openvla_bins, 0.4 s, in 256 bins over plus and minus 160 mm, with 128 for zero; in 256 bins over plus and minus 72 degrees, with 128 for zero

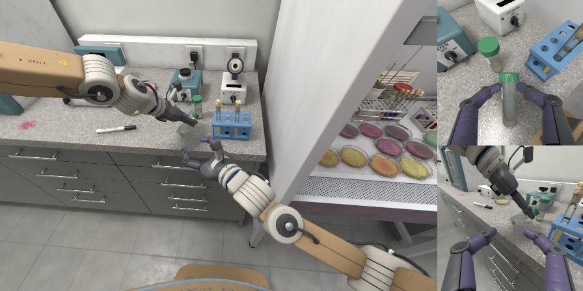R -69 1 539, -61 -45 65, 78 -47 40, 47, tips 0 -32 146, 0 32 147. L -98 -91 636, 45 11 89, 73 52 -44, 25, tips 0 20 146, 0 -22 146. Camera 481, 0 -65 -76

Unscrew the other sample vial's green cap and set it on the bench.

127 128 128 128 128 128 95 128 128 128 128 128 128 108 137 105 150 143 115 20 128 128 128 128 128 128
